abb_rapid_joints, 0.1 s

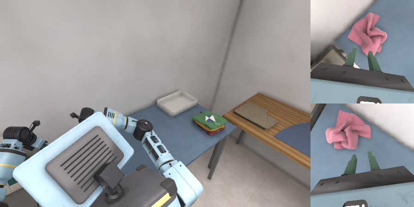R joints 133 11 -72 72 73 -92 14, 664 -26 182, 42 13 -90, 65 -73 20, 33. L joints 130 29 -67 67 84 -89 -19, 699 182 185, 34 -28 -90, -81 -57 -13, 34. Torso joints 273. Base. Camera -144 67 911, 64 -51 -57, -61 -79 2
T_ROB_R: MoveAbsJ [132.5,11.4,-71.8,71.8,72.7,-91.7,14.2], vmax, fine, tool0;
T_ROB_R: g_MoveTo 33.3;
T_ROB_L: MoveAbsJ [130.0,28.8,-66.8,67.2,84.2,-88.9,-18.8], vmax, fine, tool0;
T_ROB_L: g_MoveTo 34.4;
Set_torso [272.7];
Set_base [0.0,0.0,0.0];

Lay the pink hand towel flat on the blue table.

T_ROB_R: MoveAbsJ [131.8,9.6,-73.2,67.6,71.1,-89.4,20.2], vmax, fine, tool0;
T_ROB_R: g_MoveTo 36.3;
T_ROB_L: MoveAbsJ [129.1,26.6,-66.3,59.9,84.1,-87.2,-19.6], vmax, fine, tool0;
T_ROB_L: g_MoveTo 35.0;
Set_torso [276.5];
Set_base [0.1,0.1,0.0];
